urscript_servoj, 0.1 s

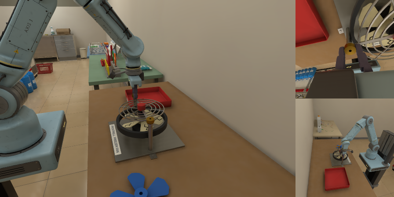R joints -1 28 10 113 -19 46 8, 512 65 139, 0 0 -100, -9 -100 0, 25. Torso joints 521. Base. Camera 356 -621 429, 28 87 -41, 95 -31 -2
servoj([-0.0112, 0.4818, 0.1707, 1.9710, -0.3312, 0.8112, 0.1367])
rq_move(167)
set_torso([0.521])
set_base([0.000, 0.000, 0.0000])

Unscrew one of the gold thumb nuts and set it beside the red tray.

servoj([0.0925, 0.4791, 0.3030, 1.9973, -0.4205, 0.8038, -0.2859])
rq_move(198)
set_base([0.000, 0.000, 0.0001])
